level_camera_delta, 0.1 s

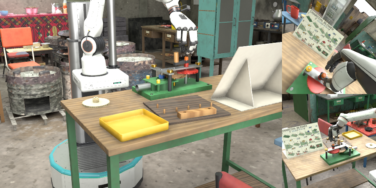R 228 264 1611, -1 100 0, 48 1 -88, 32, tips 21 40 177, 33 94 178, 9 94 178, -14 57 94, -30 55 85. Base. Camera 440, 0 29 96, 100 1 0

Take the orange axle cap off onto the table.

R503520498500500500489t500506500i500495500m500496500r500500500l500500500
